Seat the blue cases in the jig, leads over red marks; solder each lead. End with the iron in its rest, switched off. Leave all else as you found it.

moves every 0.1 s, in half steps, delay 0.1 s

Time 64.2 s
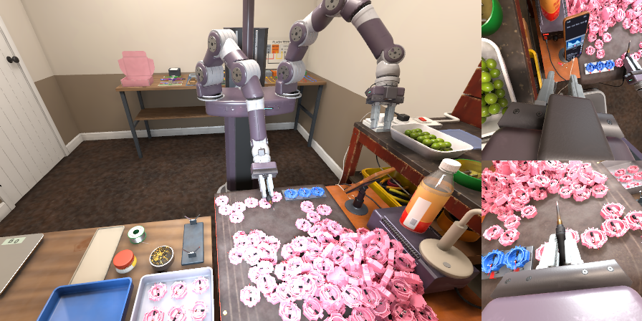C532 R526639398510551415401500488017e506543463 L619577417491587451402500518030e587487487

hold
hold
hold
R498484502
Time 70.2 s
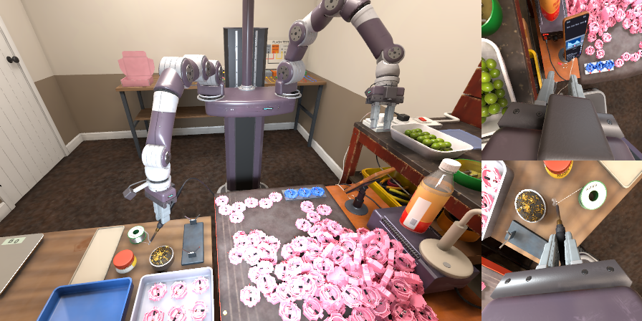C532 R438643375493599489418500558017e451536430 L618577417491587451402500518030e587487487

hold
hold
hold
hold
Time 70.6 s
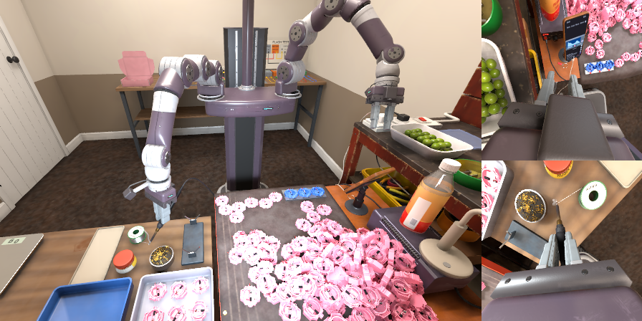C532 R438643375493599489418500558017e451536430 L618577417491587451402500518030e587487487

hold
hold
hold
hold
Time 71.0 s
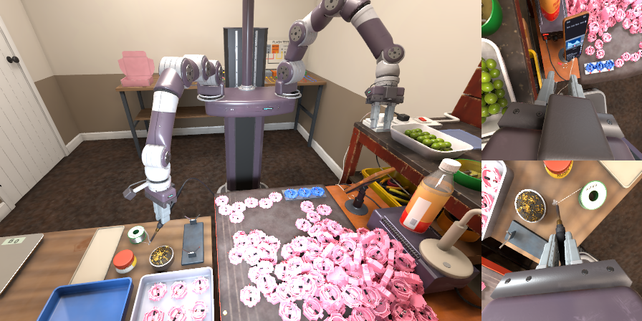C532 R438643375493599489418500558017e451536430 L618577417491587451402500518030e587487487

hold
R500500502
hold
hold
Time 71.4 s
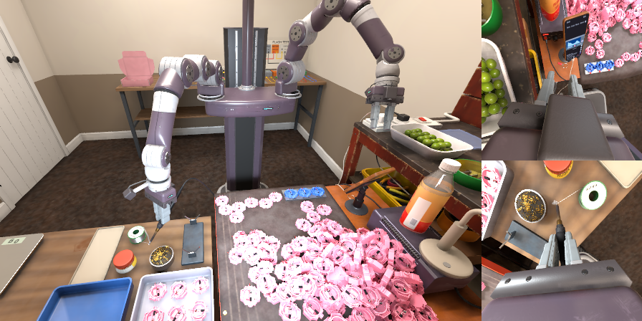C532 R438643374493599489418500558017e451536429 L618577417491587451402500518030e587487487

hold
hold
hold
hold
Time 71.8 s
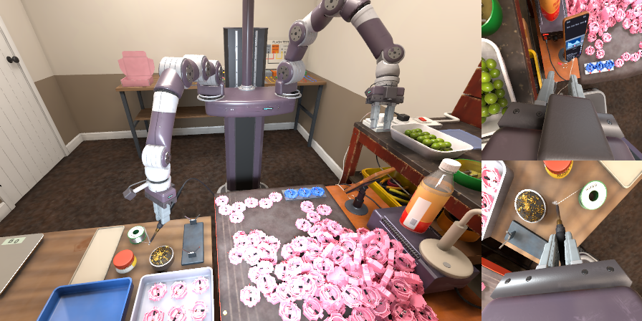C532 R438643375493599489418500558017e451536429 L618577417491587451402500518030e587487487

hold
hold
hold
R498482500
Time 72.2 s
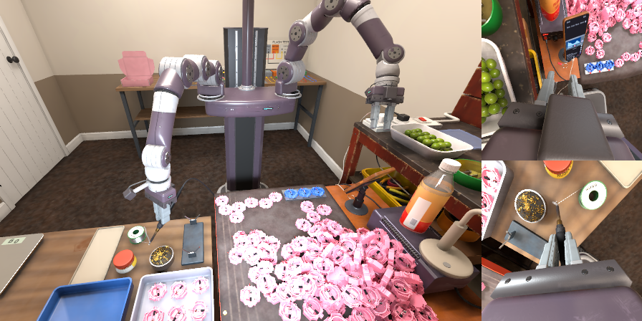C532 R438643375493599489418500558017e451536429 L618577417491587451402500518030e587487487

R499460496
R502432498
R511414510502500500500
R533412522
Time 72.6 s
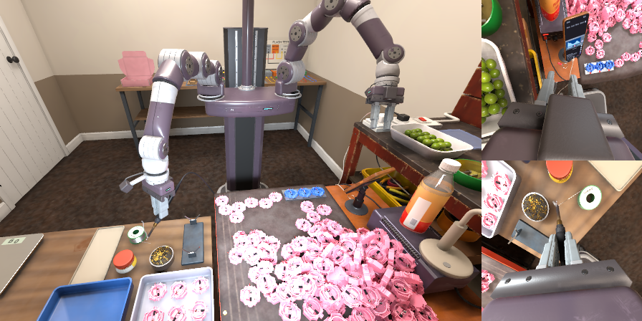C532 R438631374493599489418500558017e452527432 L618577417491587451402500518030e587487487

R560426530502498498500
R583448536502496498500
R595466540505494497500
R601474540505492497500
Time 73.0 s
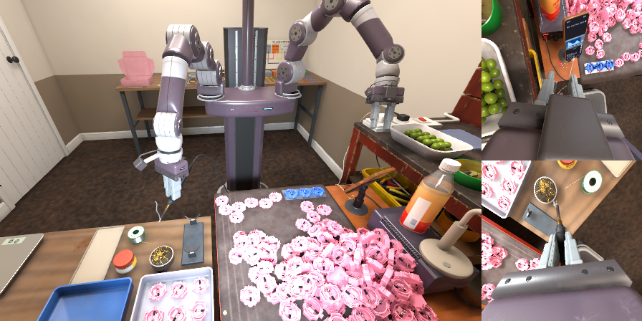C532 R451620380493599490417500556017e458515436 L618577417491587451402500518030e587487487

R599480540503490496500
R601482540503486494500
R601486542503484494500
R604488543503482492500
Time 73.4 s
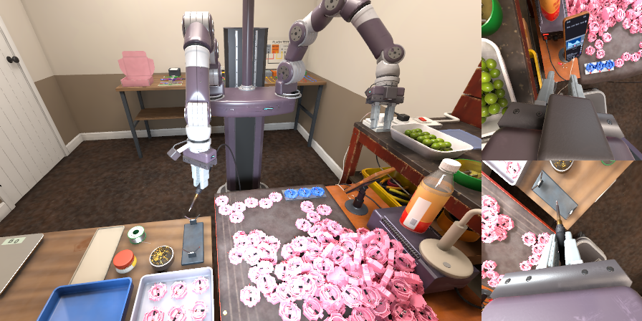C532 R472616388496600491413501549017e469508440 L619577417491587451402500518030e587487487

R605490541503482492500
R603492541503480492500
R603494543503478492500
R604494543503478492500
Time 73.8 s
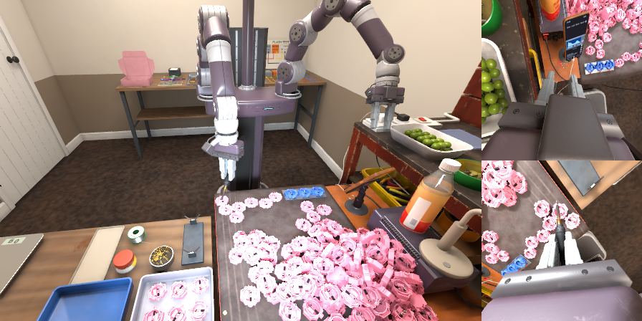C532 R496614397502600493406504535017e483503446 L619577417491587451402500518030e587487487

R604492543505478493500
R603492541505478493500
R603492541505478493500
R601494542505478493500
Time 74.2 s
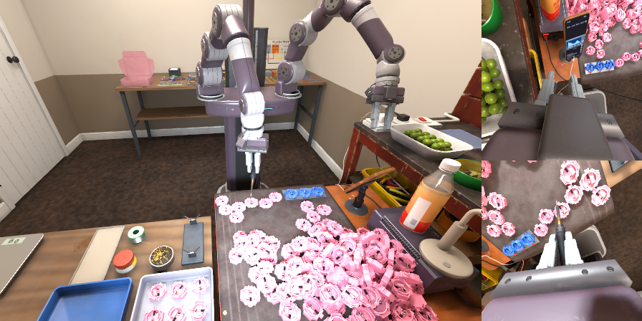C532 R515613405506600496403507522017e491503449 L619577417491587451402500518030e587487487

R601494542503478492500
R601492542503480492500
R599494540505480493500
R580512533505482495500
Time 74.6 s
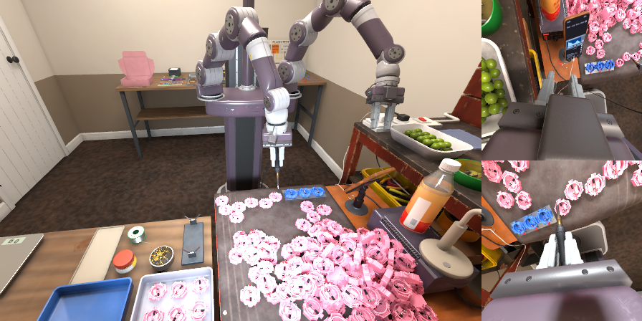C532 R539612414511599500401511506017e504505454 L619577417491587451402500518030e587487487

R555528525503488496500
R528528515503494496500
R509520506
R500510502
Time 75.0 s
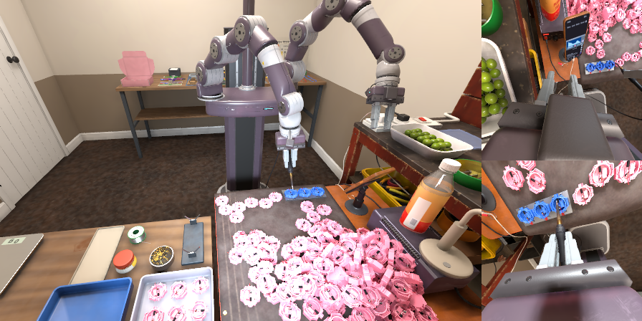C532 R547617417512599503401512500017e509510454 L619577417491587451402500518030e587487487

hold
hold
hold
hold
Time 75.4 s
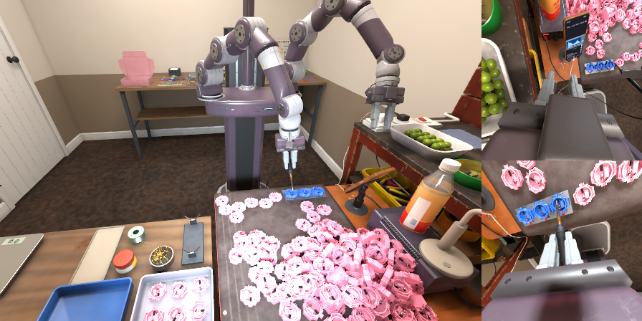C532 R547618417512599503401512500017e509510454 L619577417491587451402500518030e587487487

hold
hold
hold
hold
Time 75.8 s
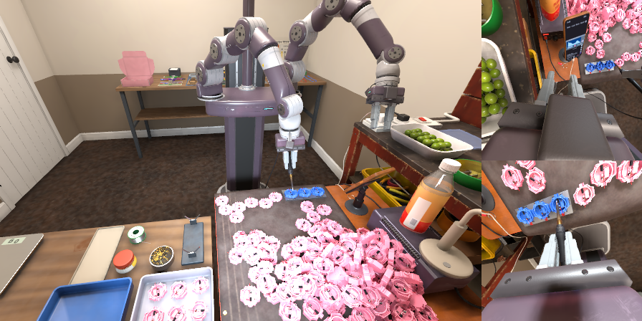C532 R547618417512599503401512500017e509510454 L619577417491587451402500518030e587487487

hold
hold
hold
hold
